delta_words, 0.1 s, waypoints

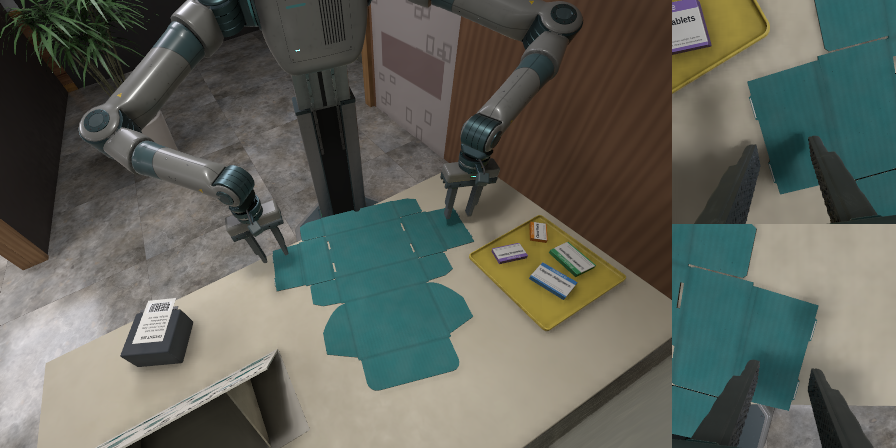R -270 718 554, 7 100 2, -95 7 -30, 50. L 248 737 661, -7 100 0, -99 -7 -10, 50. Base. Camera 790, -10 74 66, 99 14 0

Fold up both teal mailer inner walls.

R left 2 down 20 near 1 tipaway 0 L right 1 tipaway 0 B500500500
